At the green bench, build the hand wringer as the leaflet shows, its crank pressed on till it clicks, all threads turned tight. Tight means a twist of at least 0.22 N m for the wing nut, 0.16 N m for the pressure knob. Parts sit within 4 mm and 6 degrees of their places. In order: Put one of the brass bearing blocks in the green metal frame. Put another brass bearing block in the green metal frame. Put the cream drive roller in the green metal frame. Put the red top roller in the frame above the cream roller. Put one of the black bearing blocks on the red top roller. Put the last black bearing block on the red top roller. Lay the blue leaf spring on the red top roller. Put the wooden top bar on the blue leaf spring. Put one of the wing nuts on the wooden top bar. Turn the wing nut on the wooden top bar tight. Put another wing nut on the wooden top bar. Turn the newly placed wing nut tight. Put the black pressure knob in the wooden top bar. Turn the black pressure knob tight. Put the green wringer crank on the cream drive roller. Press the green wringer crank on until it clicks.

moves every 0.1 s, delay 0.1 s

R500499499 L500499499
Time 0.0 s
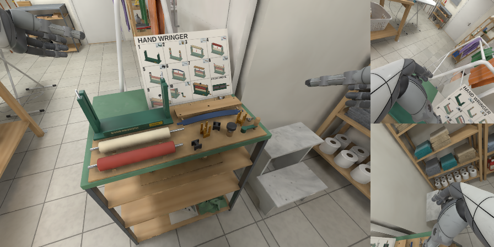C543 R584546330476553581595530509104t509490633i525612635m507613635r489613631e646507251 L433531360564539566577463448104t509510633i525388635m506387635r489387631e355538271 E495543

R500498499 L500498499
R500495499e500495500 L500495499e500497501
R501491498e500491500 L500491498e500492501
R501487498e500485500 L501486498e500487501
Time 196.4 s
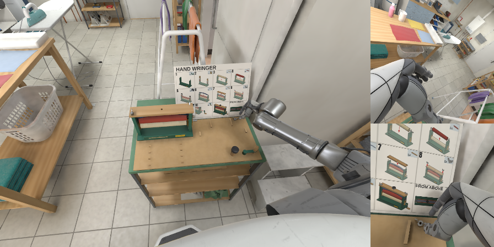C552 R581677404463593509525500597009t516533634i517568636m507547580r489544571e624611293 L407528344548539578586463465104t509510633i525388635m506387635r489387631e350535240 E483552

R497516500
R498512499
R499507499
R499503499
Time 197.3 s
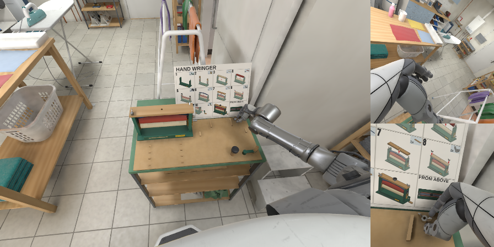C552 R580683404464593509525500597008t516533634i517567636m507547580r489544571e621614293 L407528344548539578586463465104t509510633i525388635m506387635r489387631e350535240 E483552

Rt501506500i501494500
Rt501506500i500494500
Rt501506500i500494500
Rt501506499i500494499
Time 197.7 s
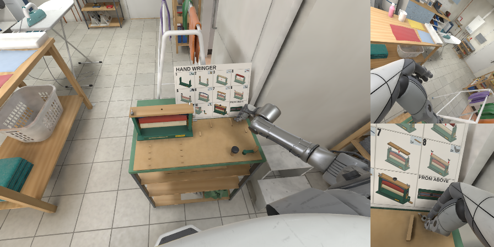C552 R580683404464593509525500597000t517540635i517560636m507547580r489544571e621614293 L407528344548539578586463465104t509510633i525388635m506387635r489387631e350535240 E483552

Rt500502499i500496499
Rt502519492i504480491m500500498r500500498
Rt505536481i508464479m500500496r500500497
Rt507547471i511455468r500500497
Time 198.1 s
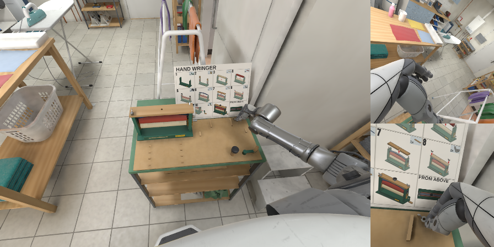C552 R580683404464593509525500597000t517543634i518556635m507547578r489544570e621614293 L407528344548539578586463465104t509510633i525388635m506387635r489387631e350535240 E483552

R500498499t507546471m500500497r500500497
R500495499t506545472m500500497r500500497
R500489499t506543473i511454467m500500497r500500497
R498479499t505540475i511452466m500500497r500500497e509489504
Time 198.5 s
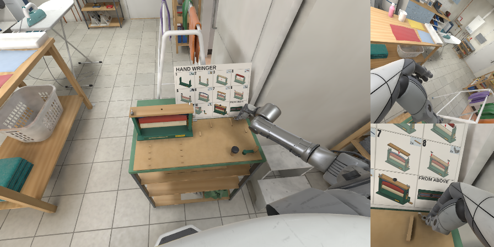C552 R580682404464593509525500597000t518547633i517559636m507548575r489544566e621614293 L407528344548539578586463465104t509510633i525388635m506387635r489387631e350535240 E483552

R494471498500499500500t505539475i512451465m500500497r500501497
R484465496500497500500t505539476m500500497r500501497
R473464495500496500500t505539476m500500497r500501497
R462465494500495500500t505539476m500500497r500501498
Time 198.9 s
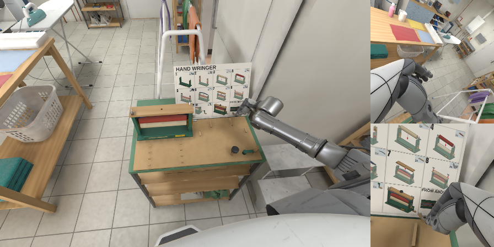C552 R576670403464593509523500597000t518547633i517559636m507548571r489545563e625609293 L407528344548539578586463465104t509510633i525388635m506387635r489387631e350535240 E483552

R456466493500493500500t505539476m500501497
R453467492499492500500t505538476r500502499
R453468492499493501500t505538476
R453468492500493501500t505538476e490494521
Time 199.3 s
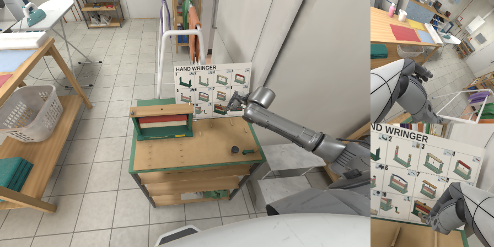C552 R558656400463593505514500599000t518547633i517559636m507549568r489546561e624607298 L407528344548539578586463466104t509510633i525388635m506387635r489387631e350535240 E483552

R453468492500493500500t505538477
R454467492500492500500t504538477
R453468492499492501500t504538477
R453468492499492501500t504538476i512451464
